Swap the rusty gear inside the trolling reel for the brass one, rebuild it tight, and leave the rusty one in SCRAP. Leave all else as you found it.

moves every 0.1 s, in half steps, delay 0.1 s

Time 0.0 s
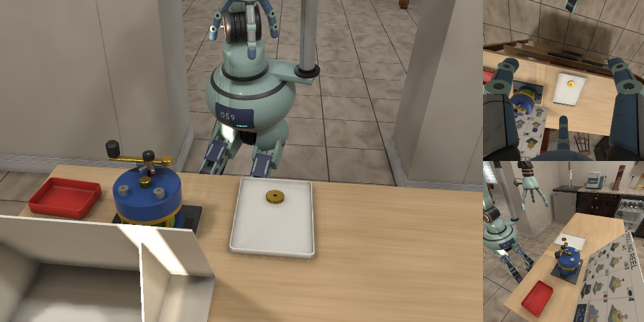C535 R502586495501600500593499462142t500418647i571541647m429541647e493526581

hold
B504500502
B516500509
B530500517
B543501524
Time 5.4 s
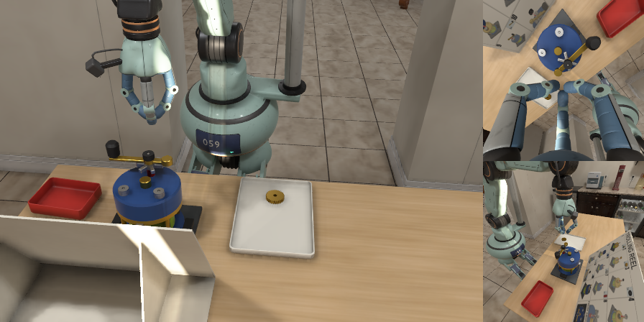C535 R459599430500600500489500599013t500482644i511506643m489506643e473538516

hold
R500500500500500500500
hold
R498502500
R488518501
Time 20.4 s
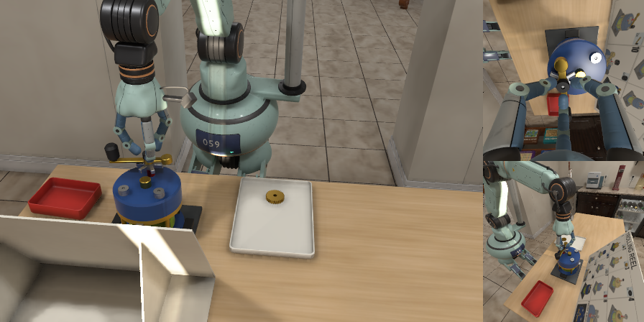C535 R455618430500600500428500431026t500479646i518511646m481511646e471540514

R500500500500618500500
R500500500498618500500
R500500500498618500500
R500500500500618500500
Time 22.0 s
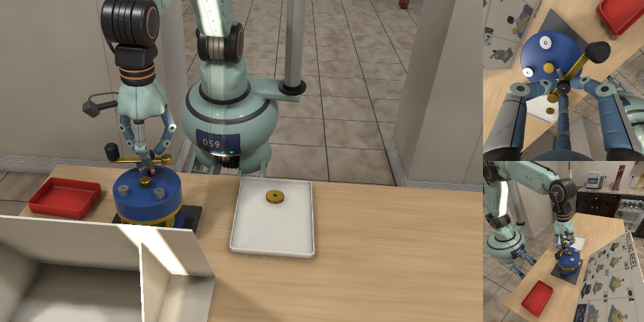C535 R455618430500600500496500600023t500481646i517510646m483510646e471540513

R498502500500440500500t500504500i500499500m504498500
R500502500500420500500t500502499i496498498m503498499
R500500500502402500500t500507496i490494495m510495495
R500500500502388500500t500512494i484491491m515492491
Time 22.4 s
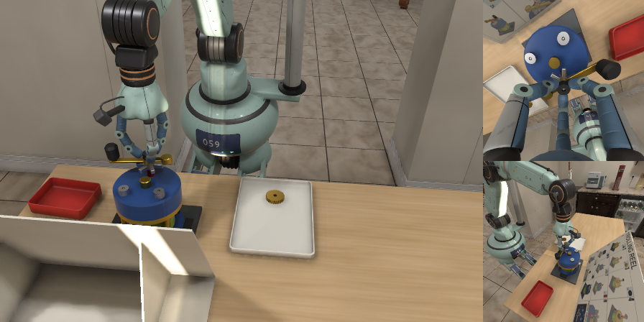C535 R455619430500600500448500586019t500483647i515509646m484508647e471540514

R498500500500382498500t500512494i484490491m517493491
R498498500500384498500
R498498500502382500500i486491492m517495492
R500498500502382500500
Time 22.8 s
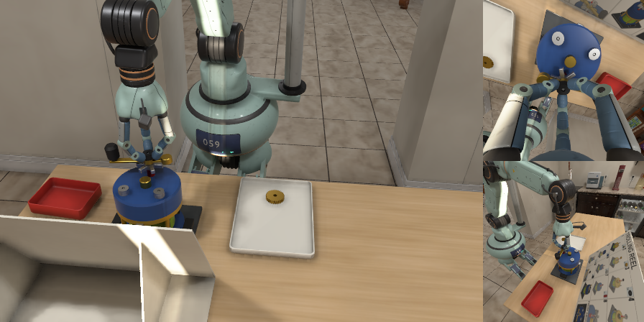C535 R455619430500600500401500515017t500484646i514508646m484507646e471540514

R498498500500380500500
R498498500500380500500
R498498500500382500500
R498500498502382500500
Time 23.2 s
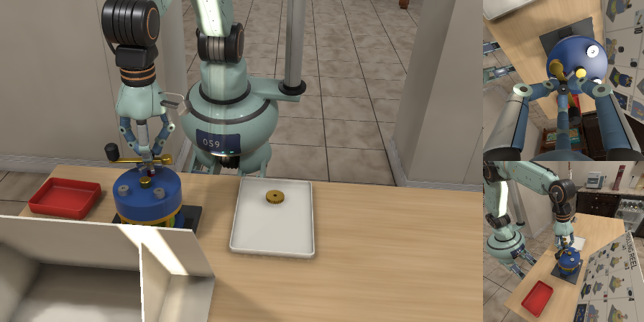C535 R455619430500600500427500432017t500484646i514507646m485507646e471540514

R498498498502382500500
R498498498500382500500
R498498498500380500500
R500498498500380500500
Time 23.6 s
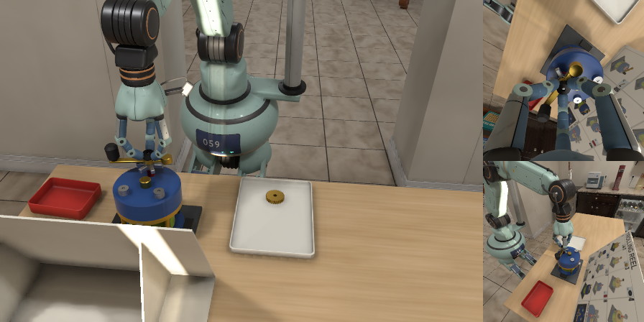C535 R455619430500600500496500400017t500484646i515507646m485507646e471540514

R500500498500380500500
R500498498500380500500
R500498498502380500500i484493491m515495492
R500500498502384500500
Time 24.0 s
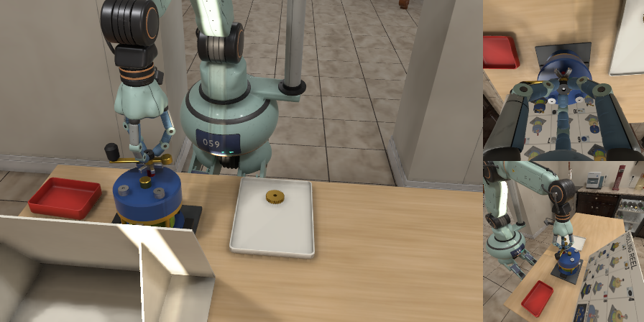C535 R455619430500600500583500444017t500484646i515507646m485507646e471540514

R500500498500382500500
R500498500500382500500
R500498500500380500500
R502500500500380500500
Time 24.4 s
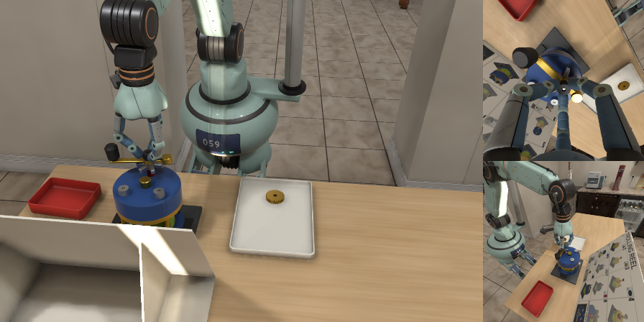C535 R455619430500600500596500529017t500485646i514508646m485508646e471540514

R502498500500380500500
R500498500500388500500
R500500500500432500500
Rt500510495m517495491
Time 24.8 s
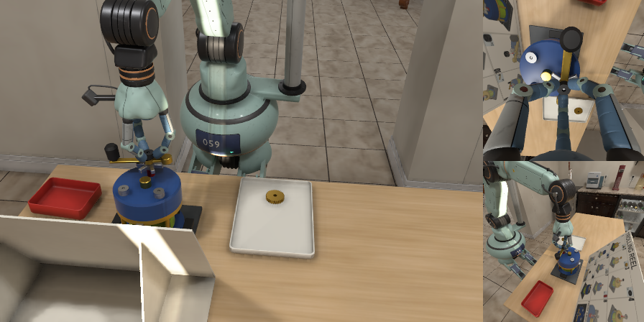C535 R455619430500600500549500587017t500485646i514508646m485508646e471540514

Rt500508496i487493493m514497493
R500498500500500500500t500506497i489494495m512498495
hold
R500498500500502500500t500505498i492496496m509498496
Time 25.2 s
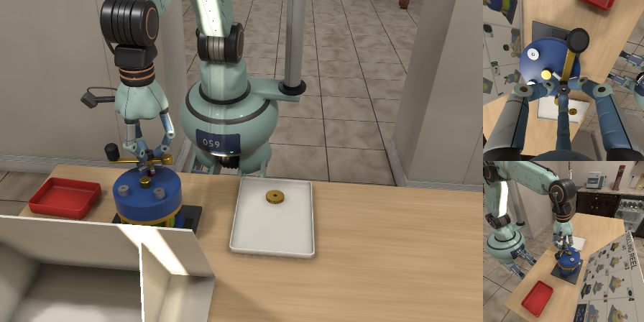C535 R455619430500600500539500592017t500484646i515508646m485509646e471540514

R500496502500518500500t500502500i497498499m503499499
R500494502500536500500t500499500i501500500m499500500
R500494500500560500500t500497500i502502500m497501500
R500494500500580500500t500498499
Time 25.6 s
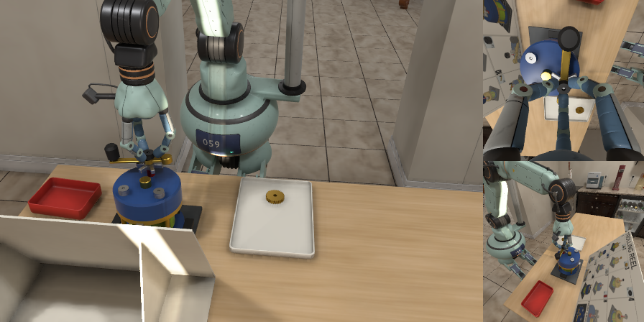C535 R455618430500600500556500583020t500483646i517508647m484509646e471540514

R500496500500598500500
R500498500498612500500t500499500i501501500
R500500500498618500500t500498500
R500500500500620500500t500498501m500501500
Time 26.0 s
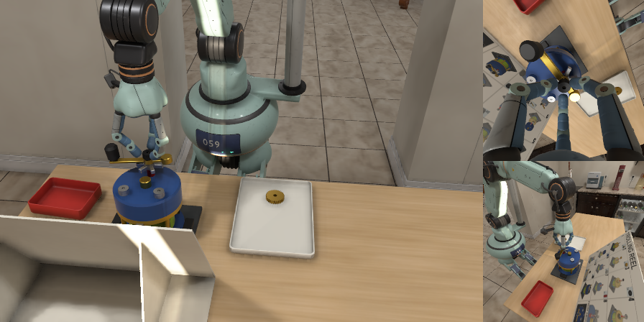C535 R455617430500600500598500520024t500481646i517510647m482510646e471539514

R500500500500618500500
R500500500500618500500
R500500500500618500500
R500500500500620500500
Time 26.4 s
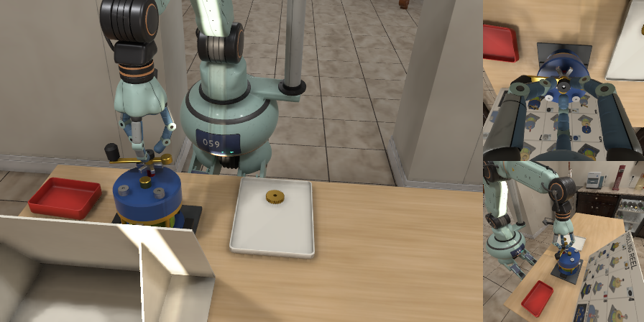C535 R455617430500600500577500436026t500479647i518510647m482511646e471539514

R500500500498620500500i501501500
R500500500498618500500
R500500500500618500500
R500500500500618500500
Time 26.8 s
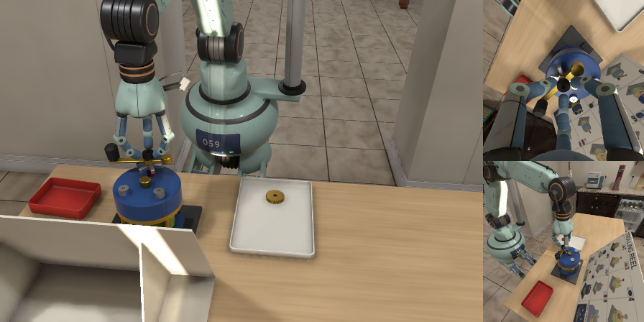C535 R455617430500600500497500400026t500479647i519511647m482511646e471539514

R500500500500616500500
R500500500498620500500
R500500500498618500500
R500500500498618500500
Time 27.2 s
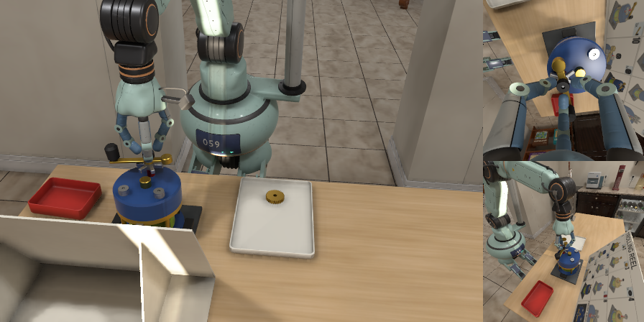C535 R455617430500600500428500431027t500479647i519511647m482511646e471540514

R500500500500618500500
R500500500500620500500
R500500500498618500500
R500500500498618500500
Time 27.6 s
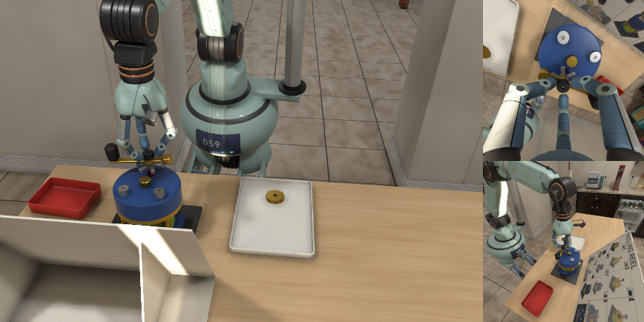C535 R455617430500600500403500525027t500479647i519511647m482511646e471540514

R500500500500618500500
R500502500500618500500
R500504500498618500500
R500504500498608500500
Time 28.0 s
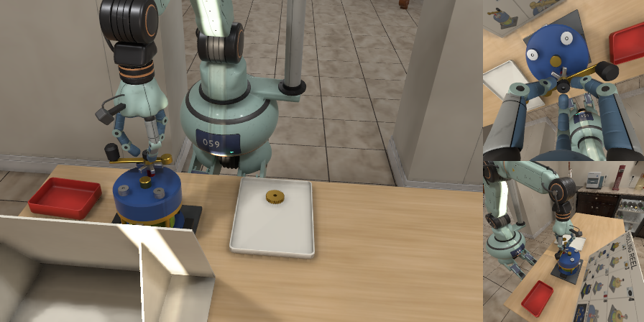C535 R455618430500600500459500591027t500479647i519511647m482511646e471540514

R500504500500568500500
hold
R500500500500504500500
hold
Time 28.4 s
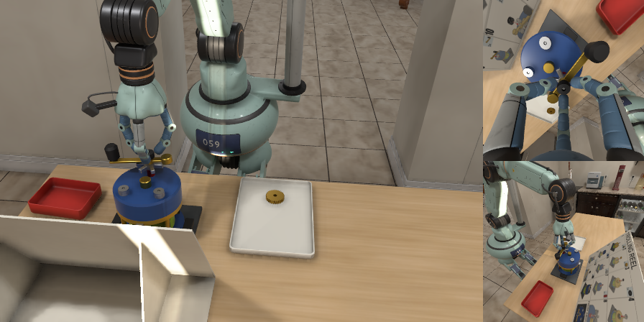C535 R455618430500600500499500600027t500479647i519511647m482511646e471540514

hold
R500502500500482500500t500505500i496497500m503498500
R500504500500462500500
R500502500500440500500t500505500i496497500m503498500
